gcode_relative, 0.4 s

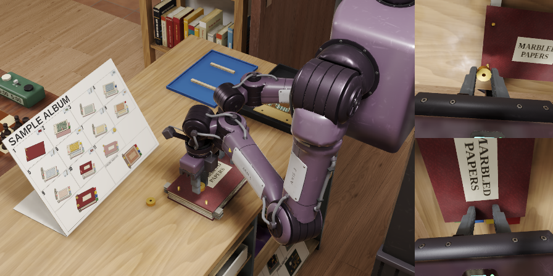R 434 -35 50, 0 0 -100, 100 0 0, 30. L 399 151 109, 0 0 -100, 2 -100 0, 24. Base. Camera -229 1032 1204, 43 -62 -65, -83 -56 0

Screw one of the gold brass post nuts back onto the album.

T2 G91 G1 X-8.6 Y-7.2 Z3.6 A0.0 B0.1 C0.2 S0.0
